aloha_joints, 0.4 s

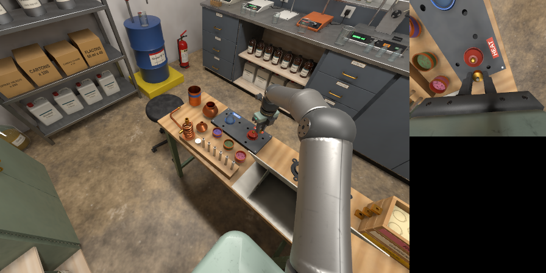R joints -33 58 9 65 -9 58 -28, 568 399 101, 0 -1 -100, 94 -34 0, 23. Torso joints 542. Base. Head 46 53. Camera -16 203 766, 42 43 -80, 71 -70 0
[-0.568, 1.004, 0.154, 1.142, -0.157, 1.011, -0.492, 0.21, 0.542, 0.000, 0.000, 0.000, 0.796, 0.921]

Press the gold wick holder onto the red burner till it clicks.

[-0.608, 1.081, 0.152, 1.035, -0.159, 1.038, -0.465, 0.12, 0.542, 0.000, 0.000, 0.000, 0.796, 0.921]
